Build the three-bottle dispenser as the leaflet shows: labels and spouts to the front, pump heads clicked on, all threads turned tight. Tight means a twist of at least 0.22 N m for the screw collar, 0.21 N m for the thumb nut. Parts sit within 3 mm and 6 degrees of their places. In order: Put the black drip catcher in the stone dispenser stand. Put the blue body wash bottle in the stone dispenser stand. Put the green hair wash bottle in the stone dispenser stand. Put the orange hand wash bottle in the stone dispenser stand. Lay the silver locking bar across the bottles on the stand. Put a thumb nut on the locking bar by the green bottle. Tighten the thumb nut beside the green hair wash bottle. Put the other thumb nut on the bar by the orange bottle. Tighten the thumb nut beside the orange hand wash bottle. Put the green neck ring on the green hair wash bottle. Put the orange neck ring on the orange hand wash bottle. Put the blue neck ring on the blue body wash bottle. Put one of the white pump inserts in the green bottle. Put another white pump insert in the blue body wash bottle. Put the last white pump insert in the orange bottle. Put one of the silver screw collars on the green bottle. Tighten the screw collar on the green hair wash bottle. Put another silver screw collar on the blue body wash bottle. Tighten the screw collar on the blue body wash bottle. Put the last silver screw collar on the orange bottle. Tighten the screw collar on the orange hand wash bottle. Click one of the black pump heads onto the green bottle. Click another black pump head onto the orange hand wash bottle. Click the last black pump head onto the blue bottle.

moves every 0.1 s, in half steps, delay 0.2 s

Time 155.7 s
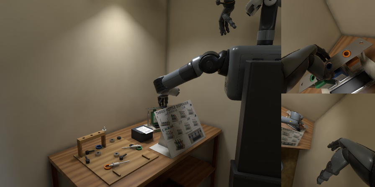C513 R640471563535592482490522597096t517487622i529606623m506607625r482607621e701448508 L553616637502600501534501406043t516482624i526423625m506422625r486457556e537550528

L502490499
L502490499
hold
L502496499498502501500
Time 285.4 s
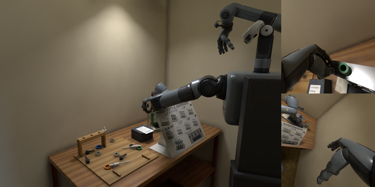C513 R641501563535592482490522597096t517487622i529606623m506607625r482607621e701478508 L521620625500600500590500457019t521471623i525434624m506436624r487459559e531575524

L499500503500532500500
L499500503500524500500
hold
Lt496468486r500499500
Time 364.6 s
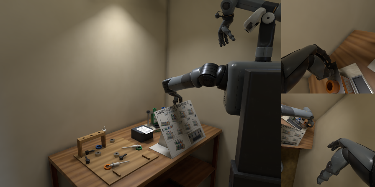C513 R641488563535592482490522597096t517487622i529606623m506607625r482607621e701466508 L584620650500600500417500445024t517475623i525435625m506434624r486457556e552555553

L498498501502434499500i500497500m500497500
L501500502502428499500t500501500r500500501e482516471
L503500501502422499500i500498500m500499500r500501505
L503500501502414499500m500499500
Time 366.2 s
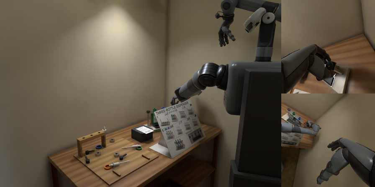C513 R641488563535592482490522597096t517487622i529606623m506607625r482607621e701466508 L584620650500600500594500467032t517478623i526429625m506429624r487460566e573569557

hold
Lt500495500i500505500m500504500
hold
Li500505500m500504500
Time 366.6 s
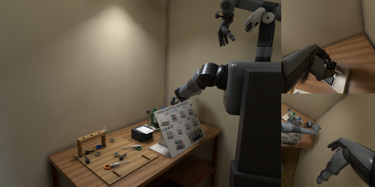C513 R640488563535592482490522597096t517487622i529606623m506607625r482607621e701466508 L584620650500600500594500467032t517478623i526429625m506429624r487460566e574569557

Lt500499500i500505500m500504500
Lt500501500i500501500m500504500
Lt500499500i500501500m500499500
Lt501491498i500504499m500502499r500500499
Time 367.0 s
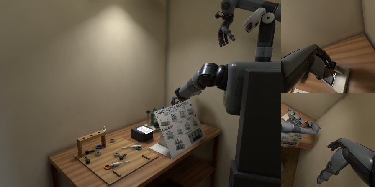C513 R640488563535592482490522597096t517487622i529606623m506607625r482607621e701466508 L584620650500600500594500467024t517475624i525435625m506434625r487460566e574569557

Lt501485496i499507498m500505498r500500497
L500500500500522500500t501484496i499508498m500507498e470498491
L498500501500560500500t501484496i499509497m500508497r500500497
L498500501499588498500t502484496i499510497m500508497r500500497
L498502501499598498500t502482495m500508497r500500497
L498502501500598500500r500500497e418476458
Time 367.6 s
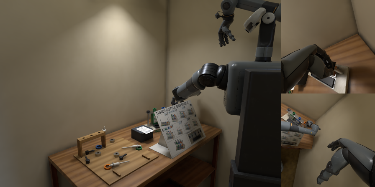C513 R641488563535592482490522597096t517487622i529606623m506607625r482607621e701466508 L584620650500600500585500448021t516473623i525436625m506435624r487460563e567569554

L498502501500598500500r500500497
L498502501497598499500
L498504501497598499500r500499498
L497504502499592498500
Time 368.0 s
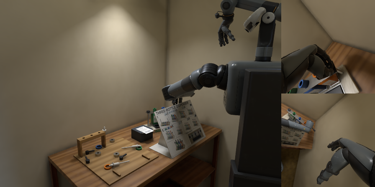C513 R640488563535592482490522597096t517487622i529606623m506607625r482607621e701466508 L584620650499600500528500404021t517473623i525436624m506436624r487460559e550565546

L497502502501582497500
L497504502499574498500r500499499
L498504501497572499500
L498504501499568498500
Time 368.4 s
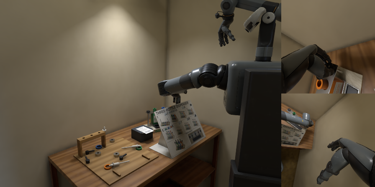C513 R640488562535592483490522597096t517487622i529606623m506607625r482607621e701466508 L584620649500600500461500408021t517473623i525436624m506436624r487459558e544557545

L498504501499566498500
L500502500499552498500
L501502502499528498500
hold
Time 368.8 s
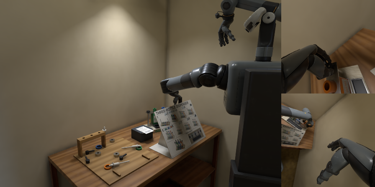C513 R641488563535592483490522597096t517487622i529606623m506607625r482607621e701466508 L584620649500600500421500439021t517473623i525436624m506436624r487458557e550556551

hold
Lt501485496i500507498m500505498r500499500
L500504500500498500500t500494499i500503499m500502499
Lt500501500i500499500m500499500r500501500
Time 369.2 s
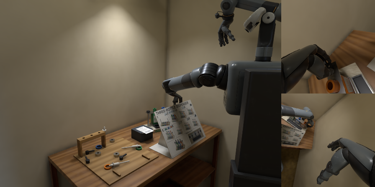C513 R640488563535592482490522597096t517487622i529606623m506607625r482607621e701466508 L584620649500600500414500449021t517473623i525436624m506436624r487458557e553556554

L500502500500494500500t500501500i500499500m500499500r500501500
L499504503498472501500t500502500i500498500m500498500
L498504501499450503500t500502500i500498500m500498500
L498500501501438502500t500503500i500496500m500497500
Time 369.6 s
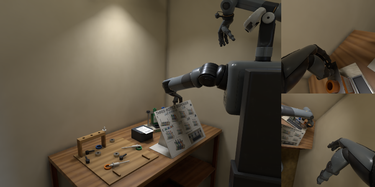C513 R640488563535592482490522597096t517487622i529606623m506607625r482607621e701466508 L584620649500600500415500447024t517475624i525435624m506434624r487458557e552556553

L498498501503434501500
L501498502503430498500t500501500i500497500m500498500
L503500501503426498500m500498500r500501505
L503500501502416499500
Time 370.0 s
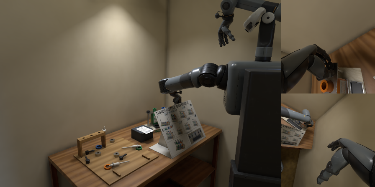C513 R640488563535592482490522597096t517487622i529606623m506607625r482607621e701466508 L583621650499600499445499416030t517478624i526431625m506431624r487458557e545555547

L503500501502408499500m500499501r500500506
L501498502503404501500r500501505
L500500500501402502500r500501504e551532527
L500498500501402502500
